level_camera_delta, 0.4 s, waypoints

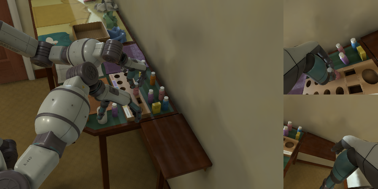R -63 901 846, 0 100 0, 100 0 5, 119, tips 21 -14 152, 30 130 154, 6 130 155. L 8 1036 1194, 0 100 -1, -85 0 -52, 14, tips 22 -39 153, 29 -74 155, 6 -74 155. Base. Camera 1134, 2 68 73, 100 -3 0

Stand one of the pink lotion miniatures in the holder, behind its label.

R500500500 L501511500500500500498t500499500i501502500m500501499 B500500500
